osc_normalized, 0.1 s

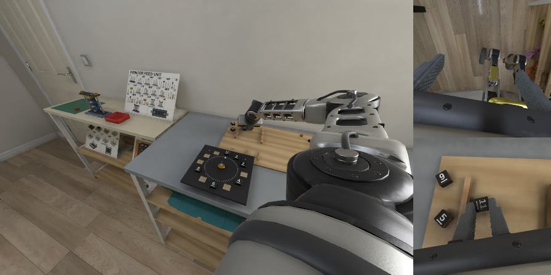R 380 -717 31, 39 -51 -77, -79 -61 0, 21. L 360 280 317, 0 0 -100, 0 -100 0, 110. Base. Head -49 34. Camera 98 -67 425, 54 -62 -57, -75 -66 0

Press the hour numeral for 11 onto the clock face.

[-0.002, 0.022, 0.055, 0.046, -0.043, -0.062, 1.00, 0.000, 0.000, 0.000, 0.000, 0.000, 0.000, -1.00, 0.000, 0.000, 0.000, 0.000, 0.000]
